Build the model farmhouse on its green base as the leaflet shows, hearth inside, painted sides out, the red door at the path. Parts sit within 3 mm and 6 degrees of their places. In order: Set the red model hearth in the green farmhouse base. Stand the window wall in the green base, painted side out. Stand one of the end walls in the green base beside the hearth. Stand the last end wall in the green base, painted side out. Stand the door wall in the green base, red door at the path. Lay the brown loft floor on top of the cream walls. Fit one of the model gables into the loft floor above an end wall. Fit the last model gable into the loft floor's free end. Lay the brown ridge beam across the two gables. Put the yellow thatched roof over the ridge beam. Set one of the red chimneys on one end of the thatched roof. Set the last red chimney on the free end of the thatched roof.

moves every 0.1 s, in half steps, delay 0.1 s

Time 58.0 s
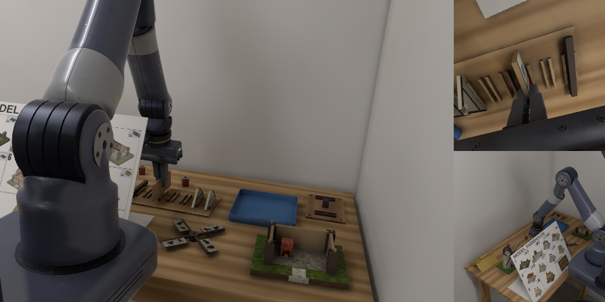C519 R460614502506598518403501525005e450483450

R579454469498470501500
R587458466500466500500
R591462464500464500500
R594462462500464500500
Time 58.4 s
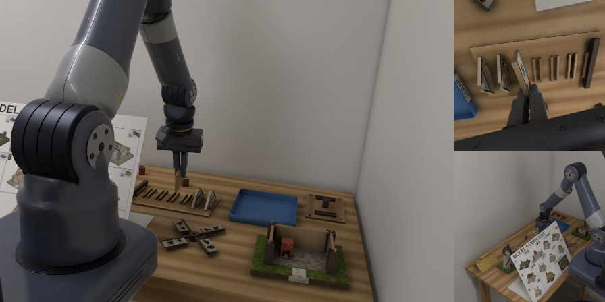C519 R475604497501598518400500505005e458477440

R593462465500464500500
R591462464499462498500
R587466462499462498500
R585468459500464500500
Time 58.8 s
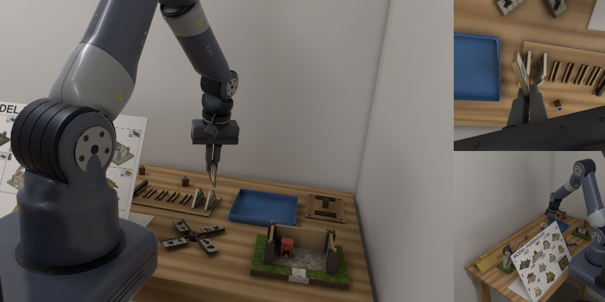C519 R495596489496598517403500477005e468474432

R580472454500464500500
R575476450499462498500
R569480445499462498500
R565484440499464498500
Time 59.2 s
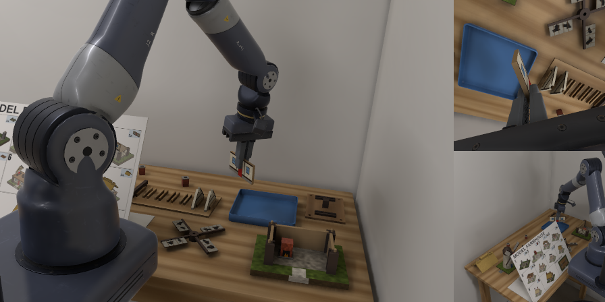C519 R515589477491598515415500448005e477474424

R560490436499464498500
R555494432497464499500
R546500426497464499500
R541506417498462497500
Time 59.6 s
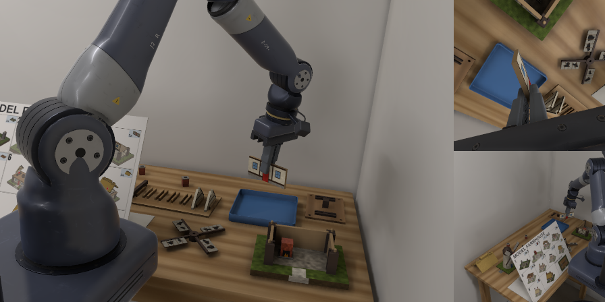C519 R526588465488599512429500429005e482475420

R532512413498464497500
R525516410499464498500
R523520407499464498500
R522520408498466497500
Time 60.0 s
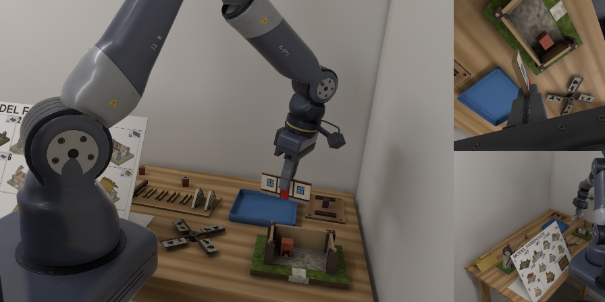C519 R534590446486599507452500412005e486475413

R519520414498468497500
R517522423499470498500
R513524436499476498500
R508522455499482498500
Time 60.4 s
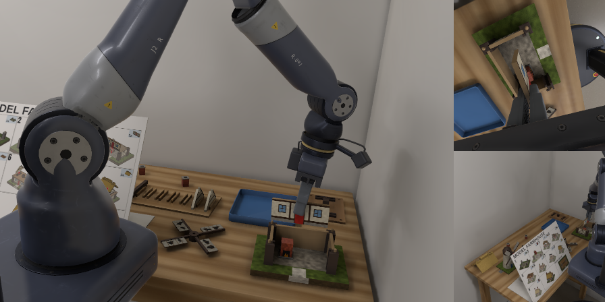C519 R539595427487599503475500403005e491476406

R506512478
R502504492
hold
hold
